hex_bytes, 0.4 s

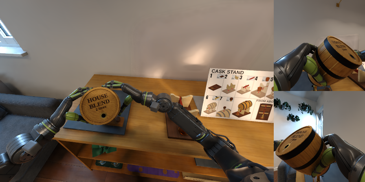R -112 328 317, -88 46 -12, -44 -68 59, 96, tips 6 -25 117, 19 111 122, 3 108 125, -12 101 122, -28 100 105. L -183 328 289, 78 38 50, 11 70 -70, 96, tips 6 26 116, 18 -110 122, 4 -107 125, -12 -102 121, -28 -101 104. Base. Head -13 41. Camera 571, 0 66 75, 100 0 0

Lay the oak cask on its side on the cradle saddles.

87475477F7A07C67880008008008008008008008008008008008008008008008008BA8698328218008A0000800800800800800800800800800800800800800800800800800800800800
